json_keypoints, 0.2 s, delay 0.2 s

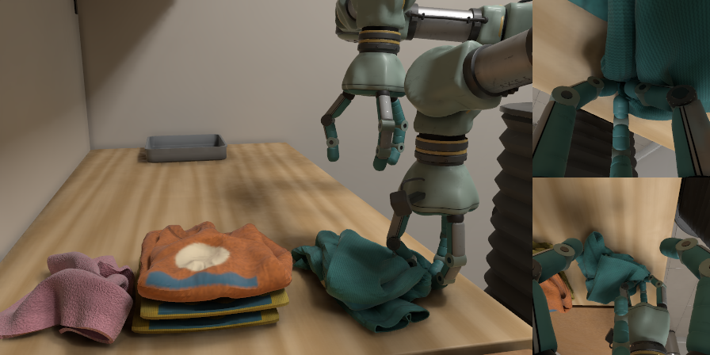R 484 -42 140, 9 9 -99, -82 58 -2, 89, tips 0 -52 147, 46 26 146, -46 26 147. L 453 105 14, 0 0 -100, 90 -43 0, 9, tips 0 13 144, 12 -7 145, -10 -6 144. Base. Camera 769 642 289, -18 -95 -24, -98 19 0
{"right": {"points": [473.4, -51.9, 259.1, 528.2, -73.1, 141.1, 439.0, -10.0, 138.9], "thumb": [0.0, -52.4, 146.9], "index": [45.7, 26.2, 146.5], "middle": [-45.9, 26.2, 146.6]}, "left": {"points": [452.7, 104.7, 133.5, 465.5, 98.7, 13.5, 439.5, 111.0, 13.5], "thumb": [0.0, 12.6, 143.9], "index": [11.5, -6.7, 145.4], "middle": [-9.5, -5.7, 143.8]}, "base": [0.0, 0.0, 0.000]}

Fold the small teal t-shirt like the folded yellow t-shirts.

{"right": {"points": [473.7, -51.6, 258.9, 528.8, -73.0, 140.9, 439.1, -9.5, 138.7], "thumb": [0.0, -52.7, 146.9], "index": [46.1, 26.3, 146.5], "middle": [-46.3, 26.3, 146.6]}, "left": {"points": [453.1, 105.0, 131.9, 470.4, 96.8, 11.8, 434.8, 113.6, 12.0], "thumb": [0.0, 16.8, 146.7], "index": [13.6, -7.7, 146.0], "middle": [-14.1, -8.4, 146.6]}, "base": [-0.2, 0.0, 0.000]}
